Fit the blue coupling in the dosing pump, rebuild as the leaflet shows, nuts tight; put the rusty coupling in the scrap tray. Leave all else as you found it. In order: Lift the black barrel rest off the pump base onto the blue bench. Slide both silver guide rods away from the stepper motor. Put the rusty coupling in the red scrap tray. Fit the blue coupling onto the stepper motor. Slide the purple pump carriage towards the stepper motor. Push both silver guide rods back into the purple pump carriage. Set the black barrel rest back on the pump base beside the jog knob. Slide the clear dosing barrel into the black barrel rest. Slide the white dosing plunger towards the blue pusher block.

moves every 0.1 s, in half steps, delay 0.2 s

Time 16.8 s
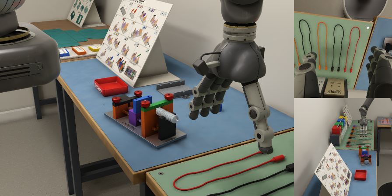C522 R544582414500600500451500587152t500408676i530590678m500590678r470590678e483434413

hold
Ri500503499r500503499
Ri500513494r500513494
Ri500520490r500520490
Ri500528483r500528483
Ri500522485r500522485
Ri500512491r500512491
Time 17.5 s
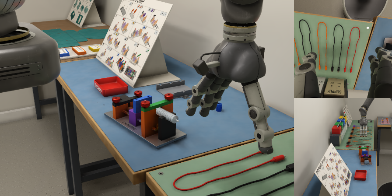C522 R544582414500600500451500587152t500408676i530606671m500590678r470606671e483434413

Ri500506495r500506495
Ri500503497r500503497
Rt500501500m500499500
R495500508499506503500t500509500m500491500
R489498521498514505500t500512500m500488500
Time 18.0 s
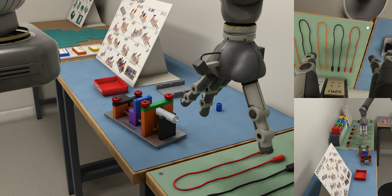C522 R544582414500600500451500587152t500407676i530623659m500590678r470623659e483434413

R480496533495522508500t500511499m500489499
R475496541494530513500t500509499m500490499
R475496546497532514500t500508500m500489500
R474496544497532514500t500507500m500488500
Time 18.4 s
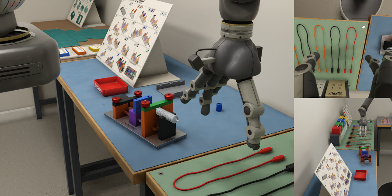C522 R540581419495600498463500593134t500420676i530621660m500577678r470621660e484434419

R472496545497534514500t500507500m500495500
R472498545497534514500t500507500m500495500
R474498544499532515500t500507500m500497500
R476496543501532515500t500500501i500503497m500492500r500503497
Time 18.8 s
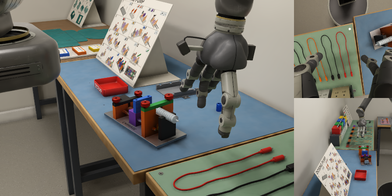C522 R534580429484599498488500599115t500428676i530621660m500566678r470621660e485434425

R474496544501532515500t500514501i500500499m500471499r500500499
R471498543501532515500t500503499i500504497m500501500r500504497
R473498542503532514500t500503499m500508500
R473496542506532515500t500499499i500505496m500514500r500505496
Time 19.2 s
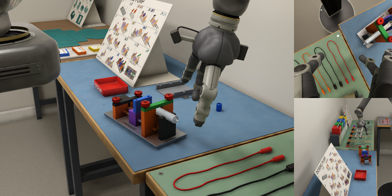C522 R528580439473596503513500599090t500436677i530619662m500549678r470619662e486435428

R473496542506532515500t500499499i500505496r500505496
R473498542505532513500i500503498m500502500r500503498
R471498541507534512500
R471496541509534512500
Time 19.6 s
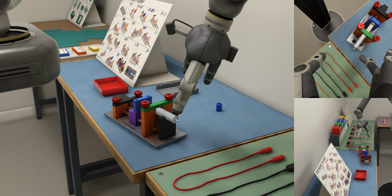C522 R522579449465593514538501593103t500436676i530624658m500561678r470624658e487436429

R472496540509532512500
R472498540509532514500
R472498540511532511500
R471498541511532511500
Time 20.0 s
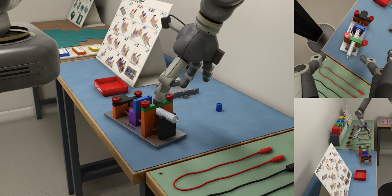C522 R515578459462588528560500580103t500436675i530624657m500562678r470624657e487436427

R473496536510530509500
R478498527508522505500
R487498516506514504500
R496500506
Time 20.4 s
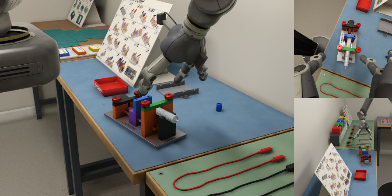C522 R509578467464583542577501564104t500436675i530625657m500562678r470625657e485435425

hold
hold
R501502497t500502501
R504510488497500497500t500510501m500492500
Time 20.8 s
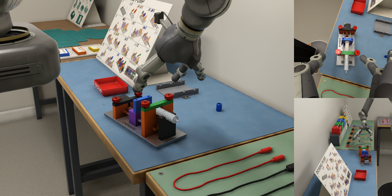C522 R508578469465582545579501561104t500436675i530625657m500562678r470625657e486435425

R507522478493500492500t500513500m500489499
R507528474491500493500t500510500m500489500
R508528471491500493500t500506500m500495500
R511528472490500491500t500504500m500495500
